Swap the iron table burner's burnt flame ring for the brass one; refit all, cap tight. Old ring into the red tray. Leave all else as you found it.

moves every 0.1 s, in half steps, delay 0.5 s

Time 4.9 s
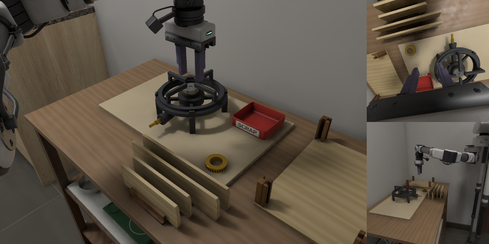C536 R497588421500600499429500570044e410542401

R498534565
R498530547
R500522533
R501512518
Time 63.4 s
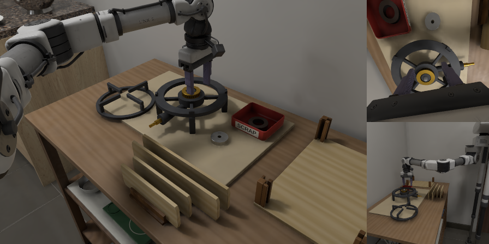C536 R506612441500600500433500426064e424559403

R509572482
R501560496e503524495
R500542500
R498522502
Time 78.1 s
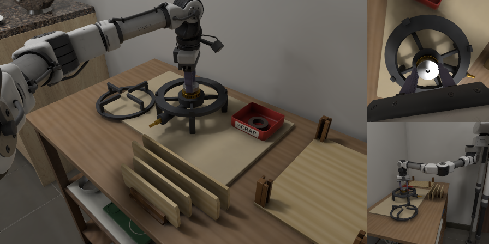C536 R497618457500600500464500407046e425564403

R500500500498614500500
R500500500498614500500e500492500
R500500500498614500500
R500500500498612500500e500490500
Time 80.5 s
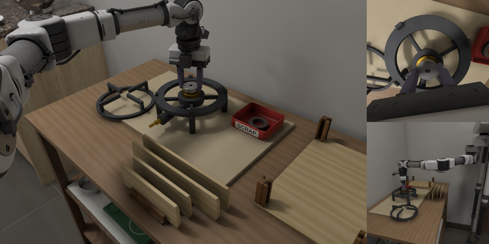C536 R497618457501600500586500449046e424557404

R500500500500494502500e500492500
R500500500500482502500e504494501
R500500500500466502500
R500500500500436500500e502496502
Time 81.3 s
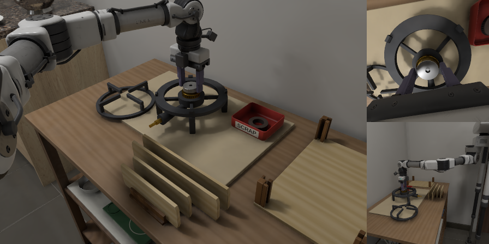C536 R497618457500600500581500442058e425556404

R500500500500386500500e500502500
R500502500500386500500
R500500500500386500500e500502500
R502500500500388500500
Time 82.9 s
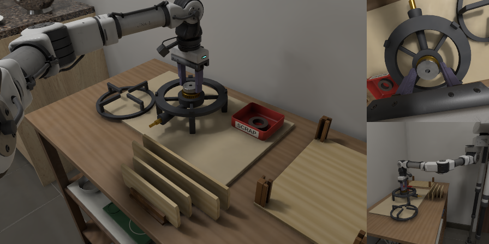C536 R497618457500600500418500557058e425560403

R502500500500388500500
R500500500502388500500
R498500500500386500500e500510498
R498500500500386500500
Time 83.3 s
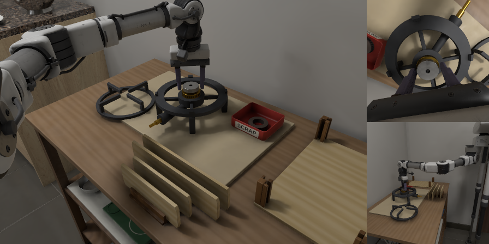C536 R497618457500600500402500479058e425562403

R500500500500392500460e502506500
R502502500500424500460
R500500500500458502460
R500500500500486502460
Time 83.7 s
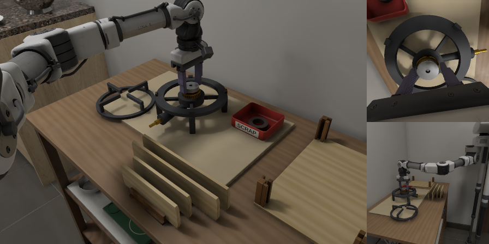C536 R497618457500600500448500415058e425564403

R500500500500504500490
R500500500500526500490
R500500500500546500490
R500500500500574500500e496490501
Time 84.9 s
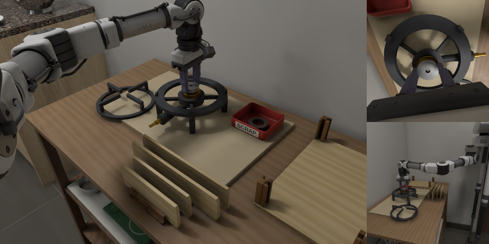C536 R497618457500600500423500436046e425563403

R500500500498614500500e500492500
R500500500498612500500
R500500500498612500500
R500500500498614500500e500492500
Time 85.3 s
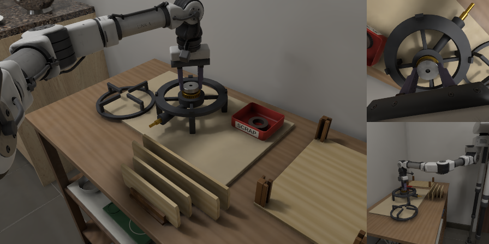C536 R497618457500600500401500513046e425561403

R500500500498614500500
R500500500498614500500
R500500500498614500500e498494498
R500500500498614500500
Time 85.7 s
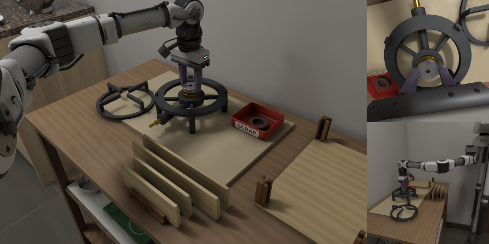C536 R497618457500600500441500581046e425560403

R498500500498614500500e502492502
R500500500498614500500
R500500500498612500500e500490500
R500500500498612500500
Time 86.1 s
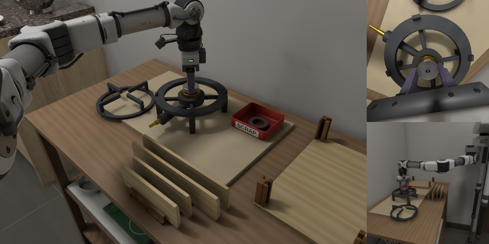C536 R497618457500600501528500596046e425559403

R500500500498614500500
R500500500498614500500e504498501
R500498500498614500500
R500498500498614502500e502492500
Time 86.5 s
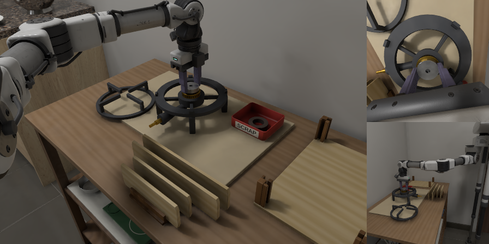C536 R497618457500600501584499554046e424557403

R500498500498606502500
R500498500498568502500
R500498500498528502500
hold
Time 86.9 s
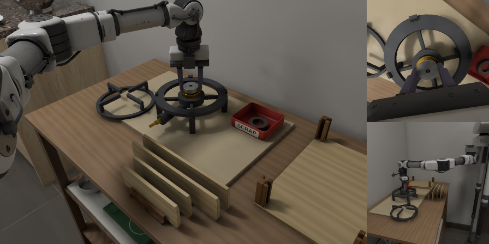C536 R497618457501600501597500476046e424557404

hold
R500498500500496502512
R500498500500492502500
R500498500500484502500
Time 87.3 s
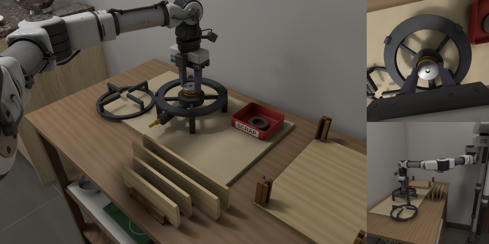C536 R497619457501600500573500432046e424557404

R500498500500468502500e504492501
R500500500500436502500
R498502500500406500500
R498502500500390500500e500504500
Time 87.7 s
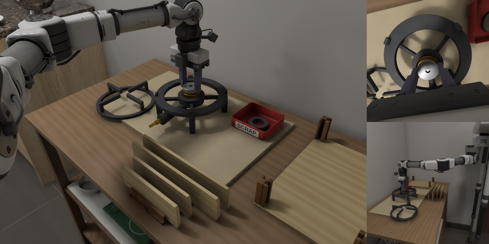C536 R497619457501600500575500433046e424557404

R500500500500386500500
R502500500500386500500
R500502500500386500500e498504498
R498500500500386500500
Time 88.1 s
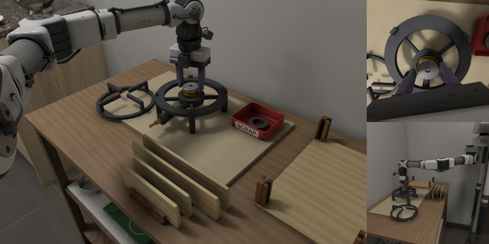C536 R497618457500600500595500470058e425557404

R498498500500386502500e502502500
R500500500500386502500
R502502500500386500500e500500500
R500502500500386500500
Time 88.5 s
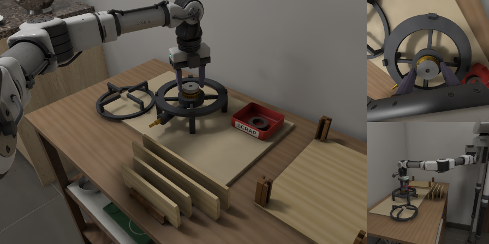C536 R497619457500600500587500549058e425558403

R498498500500386500500
R500498500500386500500e498504498
R500500500500386502500
R500500500500386502500
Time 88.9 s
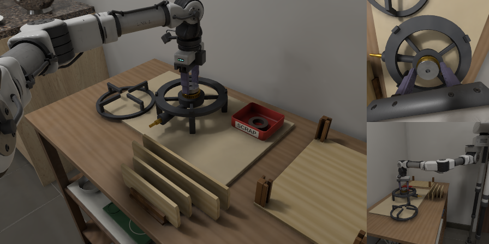C536 R497619457500600500524500597058e425558403

R502500500500386500500e500506498
R500500500500386500500
R500500500500386500500e500502500
R500502498500386502500
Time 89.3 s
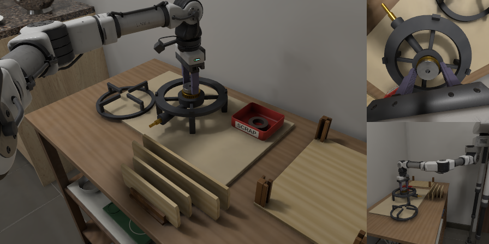C536 R497618457500600500445500584058e425559403

R500500500502386502500
R500500500502386500500e498508498
R500500500500392500460
R500500500500424500460
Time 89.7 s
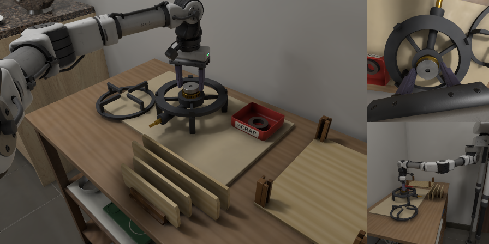C536 R497618457500600500402500517058e425561403

R502502500500458500460
R500500500500486500500
R498500500500504500460
R500500500500526500490
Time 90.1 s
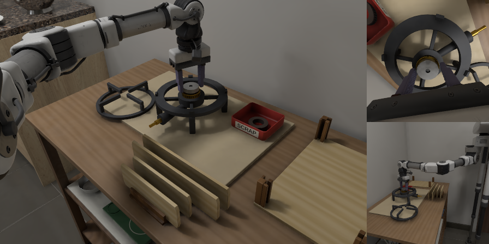C536 R497618457500600500424500435058e425562403

R500500500500546500490e498492500
R500500500500574500490
R500500500500598500500e498486502
R500500500498610500500
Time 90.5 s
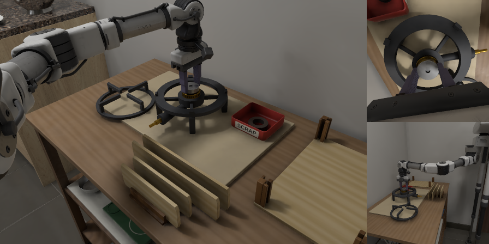C536 R497618457500600500430500429046e425563403

R500500500498614500500
R500500500498614500500e500492500
R500500500498614500500
R500500500498614500500
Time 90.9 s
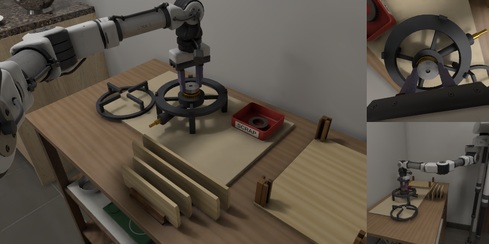C536 R497618457500600500405500470046e425562403

R500500500498614500500e502492502
R500500500498614500500
R500500500498616500500e500492500
R500500500498616500500
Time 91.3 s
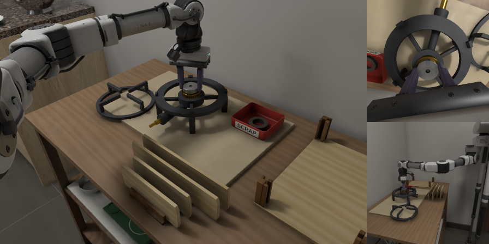C536 R497619457500600500418500558046e425560403

R500500500498614500500e500492500
R500500500498614500500
R500500500498614500500e500492500
R500500500498614500500
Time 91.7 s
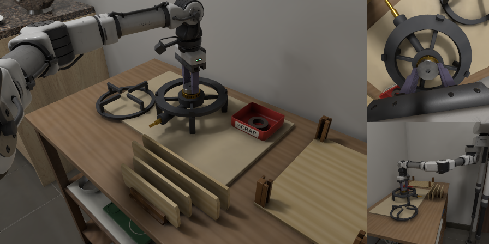C536 R497619457500600500476500597046e425559403

R500500500498614500500
R500500500498614500500e504496501
R500500500498614500500
R500498500498614500500e502490502
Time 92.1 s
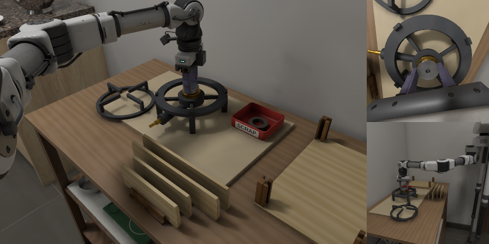C536 R497619457500600501555499584046e425558403

R500498500498614502500
R500498500498614502500
R500498500498608502500e504494499
R498498500498570502500
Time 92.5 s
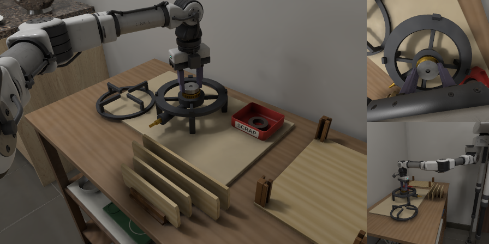C536 R497619457501600501599499517046e424557403

hold
hold
hold
R500498500500498502512
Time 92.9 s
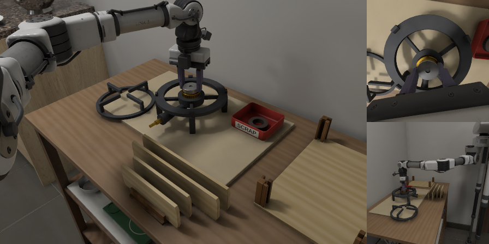C536 R497619457501600500581500441046e424557404

R500498500500494502500
R500498500500484502500
R498498500500468502500
R500500498498436502500e502496500
R500502498500406500500
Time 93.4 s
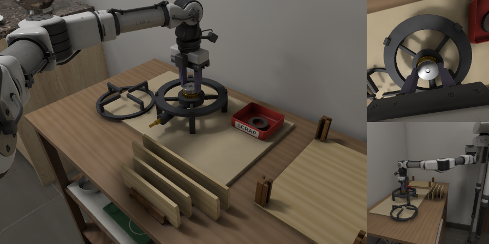C536 R497619457501600500573500432046e424556404

R500500500500390502500
R498500500500386502500e502502500
R502500500500386500500
R500500500502386500500
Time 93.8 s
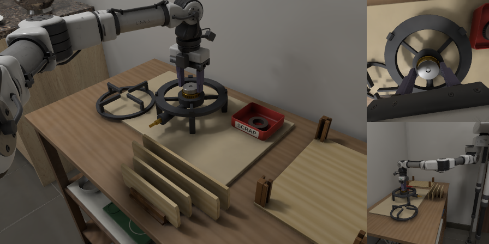C536 R497619457500600500588500453058e425556404

R500502500500386500500e500504500
R500502500500386500500
R500500500500386500500e502498502
R500500500500386500500
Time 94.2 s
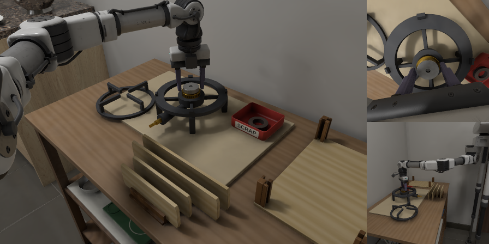C536 R497618457500600500595500530058e425557404

R500498500500386502500
R500500500500386502500e500506498
R500500500500386500500
R500500500502386500500e500506500
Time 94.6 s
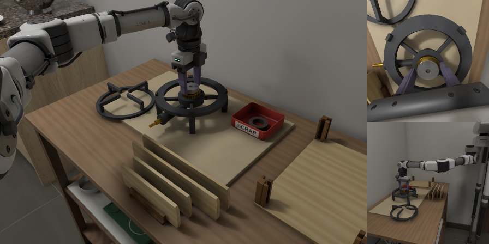C536 R497619457500600500543500590058e425558403

R500500500500386500500
R500500500500386500500e500502500
R500502500500386500500
R500500500500386502500
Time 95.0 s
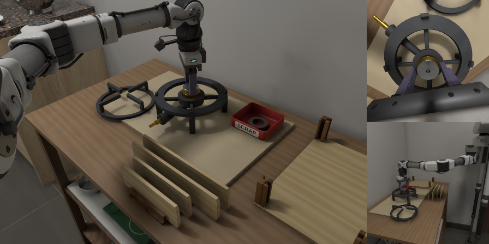C536 R497619457500600500464500593058e425559403

R500500500500386500500e502506500
R500500500500386500500
R500500500500386500500
R500500500500392500460e502508500
